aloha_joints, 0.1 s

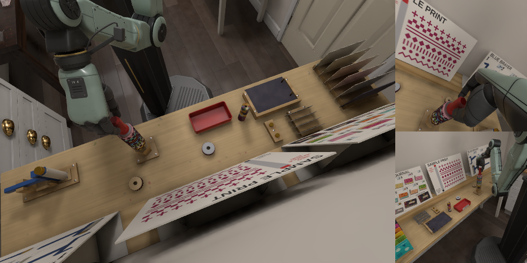R joints 98 17 126 16 -107 -16, 82 -501 274, 0 0 -100, 31 -95 0, 15, tips 19 31 149, 21 78 151, 8 53 85, -13 49 76. Torso joints 702. Base. Camera 359 -653 740, -12 34 -93, 97 22 -4
[1.712, 0.290, 2.192, 0.284, -1.872, -0.287, 0.13, 0.019, 0.031, 0.149, 0.021, 0.078, 0.151, 0.008, 0.053, 0.085, -0.013, 0.049, 0.076, 0.702, 0.000, 0.000, 0.000]

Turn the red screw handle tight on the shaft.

[1.712, 0.291, 2.191, 0.283, -1.872, -0.287, 0.14, 0.008, 0.032, 0.149, 0.031, 0.077, 0.151, 0.008, 0.053, 0.084, -0.013, 0.049, 0.075, 0.702, 0.000, 0.000, 0.000]
